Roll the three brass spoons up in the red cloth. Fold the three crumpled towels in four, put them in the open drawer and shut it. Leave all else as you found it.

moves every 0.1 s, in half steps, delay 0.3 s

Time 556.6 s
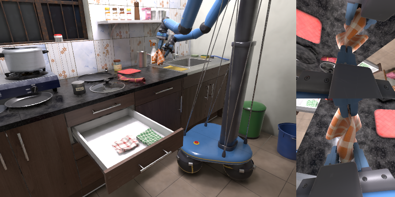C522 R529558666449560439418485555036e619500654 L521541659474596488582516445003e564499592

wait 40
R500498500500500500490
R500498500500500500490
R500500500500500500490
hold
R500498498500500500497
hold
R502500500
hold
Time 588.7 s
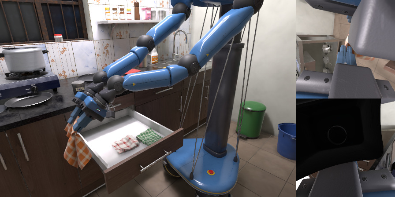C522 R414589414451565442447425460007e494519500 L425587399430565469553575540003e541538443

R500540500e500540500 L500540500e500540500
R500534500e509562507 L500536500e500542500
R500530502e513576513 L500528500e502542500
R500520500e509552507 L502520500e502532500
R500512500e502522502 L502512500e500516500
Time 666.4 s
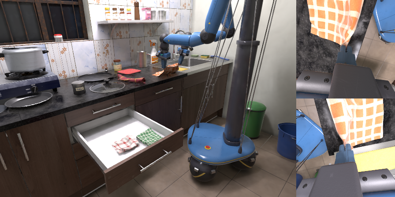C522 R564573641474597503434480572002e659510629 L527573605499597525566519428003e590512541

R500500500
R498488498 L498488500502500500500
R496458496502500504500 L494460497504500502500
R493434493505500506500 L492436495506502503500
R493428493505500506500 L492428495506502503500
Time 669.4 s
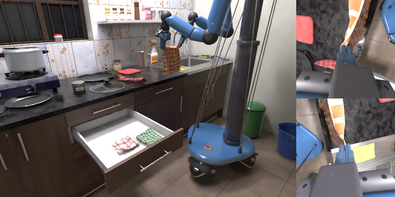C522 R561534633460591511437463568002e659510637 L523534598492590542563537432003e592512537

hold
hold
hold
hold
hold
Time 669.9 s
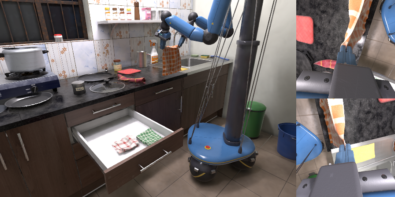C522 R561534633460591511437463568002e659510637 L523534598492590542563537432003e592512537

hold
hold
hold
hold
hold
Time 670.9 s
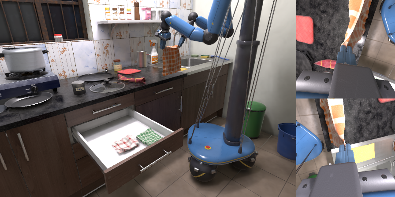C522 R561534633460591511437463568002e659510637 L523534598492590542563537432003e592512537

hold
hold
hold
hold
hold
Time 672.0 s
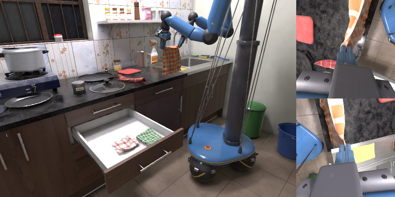C522 R561534633460591511437463568002e659510637 L523534598492590542563537432003e592512537

R499510508 L501512510498500500500
R495522516500500498500 L500524518496500500500
R496526518500502496500 L498526520494500501500
R494528519500502496500 L496528522
R486540525498500496500 L488538527496500498500
R479550532498500496500 L479548530494500499500
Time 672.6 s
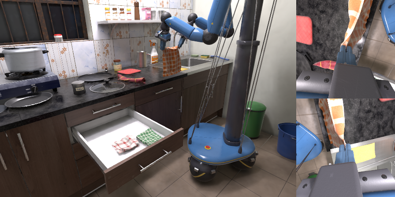C522 R561537635461591511437464568002e659510635 L523537600492591540563536431003e591512537

R475554534497500494500 L475554532494500499500
R473554534495500494500 L473556534496498496500
R469552539495502494500 L467554541494498497500
R464550545495502492500 L462550545492500497500
R460550548495500490500 L460550546492500495500
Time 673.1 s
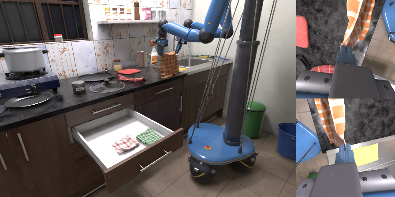C522 R557549642465593510435469570002e655511631 L519549608493593535564531429003e587511542

R458550546495500492500 L460548546492498495500
R460540544497502494500 L460538544494498499500
R461528539500502496500 L459528540496500500500
R461522538500500496500 L461524538496500500500
R463520537 L461522538496500502500
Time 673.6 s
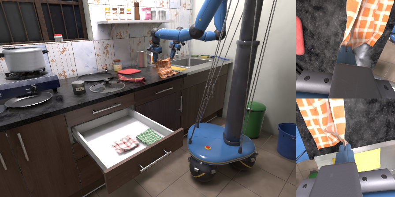C522 R546563655472596505434477571002e639514630 L509563620498596528566523428003e573503554

R469514533502500498500 L467512533
R474506526 L472504527
R478500520 L480500522
R483498517 L483498517
R487498515 L485498513498500502500
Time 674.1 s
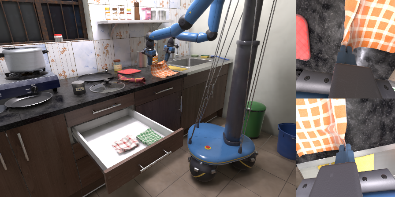C522 R535570666476597505433480572002e623514635 L498570632497597525566520427003e556486570

R491500509 Le465430533
hold
R500500500
hold
hold
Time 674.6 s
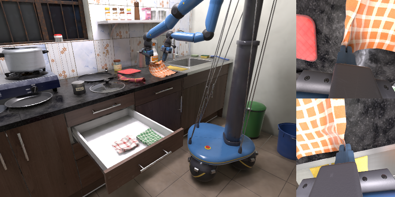C522 R531570670476597505433480572002e620513637 L494570635496597524566521427003e548471577

hold
R510500495 L506502497500498498500e523544482
R519500490 L513502491e541578464
R523500486 L521500484
R525498484 L527498482502500498500
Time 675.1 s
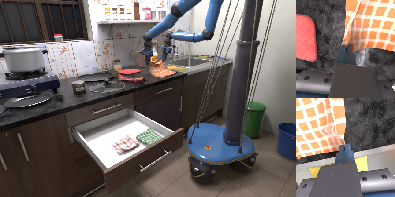C522 R531570670475597505433479572002e620513637 L494570635496597524566521427003e548471577

R529500481500500498500 L530500479502498496500
R530500477 L530500475
R528500473 L528500473
R528500473498498500500 L530500471
R528500473 L530500471500498500500
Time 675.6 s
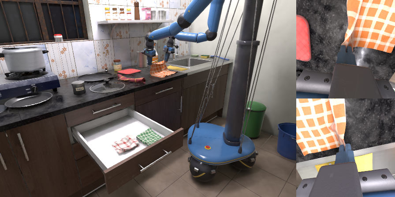C522 R537571666476597505433480572002e626514635 L500571631498597525567520429003e559489568

R526504474 L530506471498498500500
R526512474500500496500 L528512472496498500500
R526514474 L528516473
R526516476500498496500 L526516476496500498500
R520518478500498496500 L522518478494498499500
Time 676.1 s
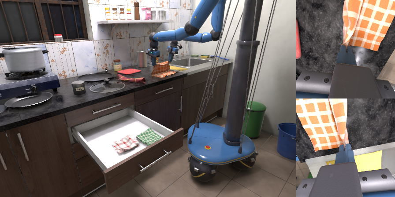C522 R545571659476597504433480571002e635514631 L508571623498597524568519429003e570500559

R518522480497500494500 L520522480494498499500
R519524482497500494500 L520524480494500499500
R517524484497498494500 L519524482494500499500
R515524487497500494500 L515524487494498497500
R511526489497500492500 L513526489492498497500
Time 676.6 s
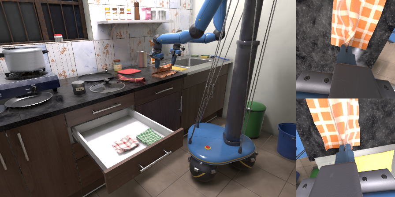C522 R551576652480598503431484571002e640514630 L514576617498598520569516430003e576504554

R509528489497500490500 L511526491492500497500
R509526491497500492500 L509526491492500497500
R507522493497500492500 L505522494492500497500
R506518495495500492500 L506520495494500497500
R504518496495500492500 L504520496494500497500
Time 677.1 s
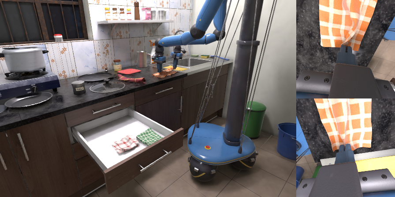C522 R555583648487599501430490571002e640514631 L519583613500599513570509429003e577505554

R504518496497500494500 L502518496494500497500
R502514498498500496500 L502512498494500499500
R502512502498500496500 L502510498496500498500
R502510502 L498508500498500498500
R502508500500500496500 L500510498498500500500
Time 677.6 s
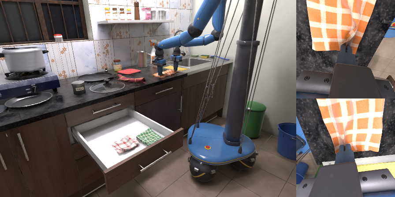C522 R557590647494600498430498571002e636514632 L520590611504600506571502429003e573502558

R500504500 L500506498498500500500
hold
hold
hold
hold
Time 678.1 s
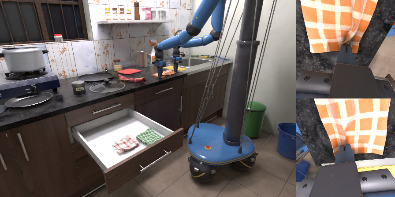C522 R557592647497600497430500571002e634514632 L520592611504600504570500429003e571500560

R500502502 L500502498
R500502502498500502510 L502504498500500502510
R502502498498500502507 L504504496500500502507
R505500494500500500515 L505502494500502500515
R507500493 L507500491
R507500493500500500517 L507500491500500500514
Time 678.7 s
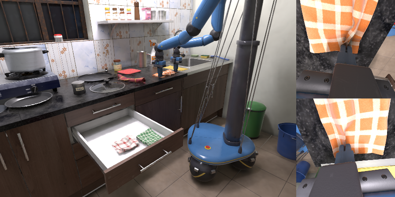C522 R557592647496600496430500571002e634514632 L520592611503600504571500429003e572501560

R507500493 L507500493
R507498493500500500518 L507500493498500500521
R507498493 L507500493
R505500494 L506500495
L504500496
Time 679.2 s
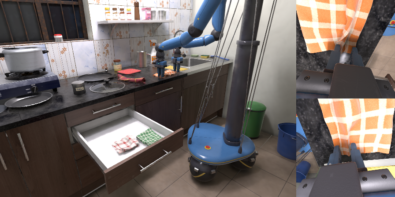C522 R559592645496600496430500571032e636514631 L522592609503600504570500429033e574503557

R502500498
hold
hold
hold
R504498496 L506500495
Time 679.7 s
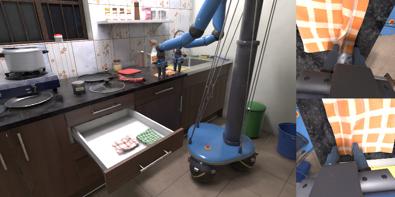C522 R560592644496600496430500571035e638514631 L523592608503600503570500429035e576504556

R509498491 L509498491
R511500489 L511498491
R511500489 L511500491
R509498491 L511500491502500500500
R509498491 L511500491
R511500489 L511500491
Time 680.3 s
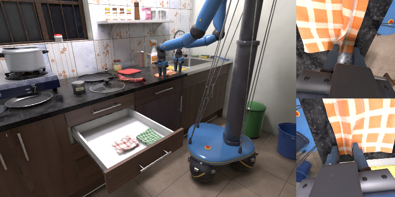C522 R561592643496600496430500571035e640514631 L524592606503600503570500429035e578505554

R511500489 L511500491
R509500491 L511498491500498500500
R509498491 L511498491
R509492489 L509494491
R509488491498500502500 L507488491502500498500
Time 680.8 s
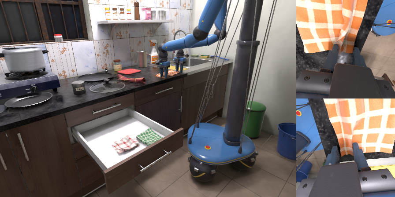C522 R564592640496600496430500571035e643513631 L527592604503600504570500429035e581507551

R509486493 L507486491
R505482494498500502500 L507482493502500498500
R496470500498500504500 L500470502504500498500
R489460509499500506500 L491460511508500497500
R485454513499500508500 L485454515508502497500
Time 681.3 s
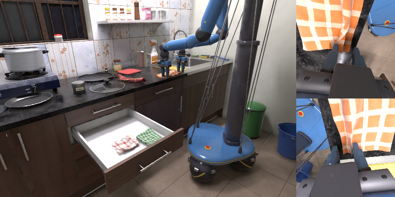C522 R567590638495600496430500571035e647513631 L530590601504600505571500429035e585509547

R483452514497500508500 L485452515508502497500
R483454514497500508500 L485454515508500497500
R485458511499500508500 L487458513508500499500
R493474507 L491472509504500500500
hold
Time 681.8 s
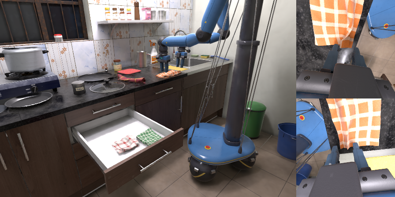C522 R563578640488599493430497571035e648512629 L527578604507599512570504429035e584509547

R498498500
hold
R500500500
hold
R490508497500500498473 L500508502498500500473
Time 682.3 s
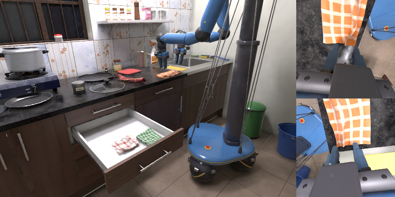C522 R562573641486599493430495571035e648512629 L526573606507599514570505429035e583509547

R469522491499500494500 L497522508494500501500
R455532486501500492500 L495532514492500501500
R451534486501500492500 L493534515492500501500
R451534488499498492500 L493534515492498499500
R451534488499498490500 L495532514492498501500
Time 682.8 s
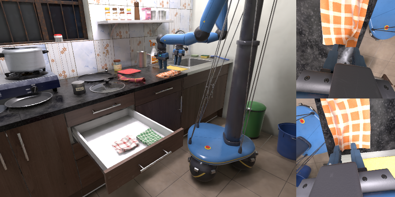C522 R557576640488599493430497571018e644513630 L525576607507599511570503429035e582508549

R461528487499500492500 L497528510492500501500
R475522492502500496500 L499522506
R486518495502500498500 L498518504496500502500
R488516495500500498500 L498520504496500502500
R488518495500500496500 L496520504496500502500
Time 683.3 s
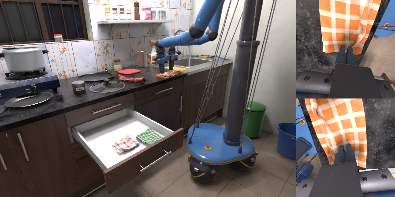C522 R545586637497600493430503571005e626514633 L524585611507600504571497429006e576504556

R486518497502500496500 L496520504
R488514499 L496514504498500500500
hold
hold
R502498498
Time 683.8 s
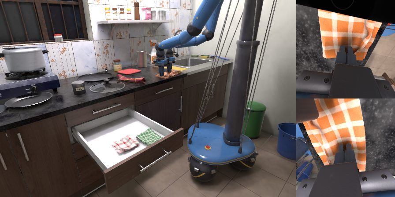C522 R541591636500600494430504571005e618513634 L523591612506600500571496429006e572500561

hold
hold
L500502500
R500504500 L500504500
R500508500 L500506500
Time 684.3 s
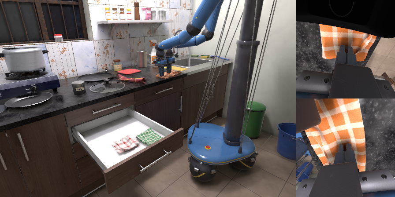C522 R541591636500600494430504571005e618513634 L523591612506600500571496429006e572500561

R500508500 L500506500
L502506500
R500502500500500500497 L502504500500500502497
R500502500
L502504498
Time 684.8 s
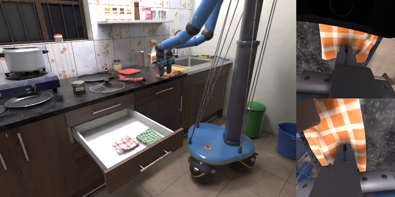C522 R541593636500600494430504571005e618513634 L523593612506600500571496429006e571500562

R500502500500500500510 L502504498500500498510
R500502500500500500507 L502504498500500498511
R500502500
hold
hold
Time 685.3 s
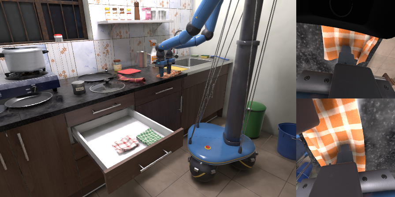C522 R541593636500600494430504571000e618513634 L523593612505600500571497429000e572500562

R500504500
L500502500
L502502500500500498497
L502502500500500500494
R500502500 L500500498500500500504
